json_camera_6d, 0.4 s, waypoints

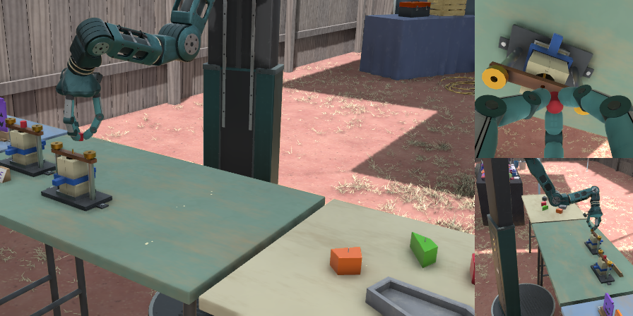R -374 -59 1355, -6 96 28, 71 23 -66, 11, tips 0 -13 152, 12 7 152, -13 7 152. Base. Camera 555, 2 -95 -32
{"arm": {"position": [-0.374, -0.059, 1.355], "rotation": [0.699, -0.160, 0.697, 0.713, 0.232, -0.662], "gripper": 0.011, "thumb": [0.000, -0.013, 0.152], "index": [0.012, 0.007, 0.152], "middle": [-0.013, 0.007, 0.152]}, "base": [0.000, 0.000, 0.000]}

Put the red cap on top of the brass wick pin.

{"arm": {"position": [-0.392, -0.045, 1.355], "rotation": [0.719, -0.211, 0.662, 0.694, 0.247, -0.676], "gripper": 0.000, "thumb": [0.000, -0.003, 0.146], "index": [-0.001, 0.000, 0.145], "middle": [0.000, 0.000, 0.144]}, "base": [0.000, 0.000, 0.000]}
